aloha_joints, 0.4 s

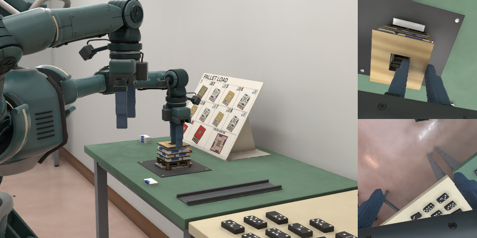R joints 147 50 -115 111 -51 98 -124, 353 -221 272, 0 0 -100, 0 100 0, 110. L joints 96 69 -90 106 -86 94 67, 428 345 86, 0 0 -100, 49 -87 1, 26. Torso joints 300. Base. Camera 508 -1239 456, -5 98 -18, 100 5 0
[1.668, 1.207, -1.566, 1.859, -1.509, 1.647, 1.166, 0.23, 2.560, 0.879, -2.007, 1.941, -0.890, 1.704, -2.171, 1.00, 0.300, 0.000, 0.000, 0.000]

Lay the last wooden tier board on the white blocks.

[1.650, 1.211, -1.572, 1.865, -1.521, 1.626, 1.167, 0.15, 2.560, 0.879, -2.007, 1.942, -0.890, 1.704, -2.171, 1.00, 0.300, 0.000, 0.000, 0.000]
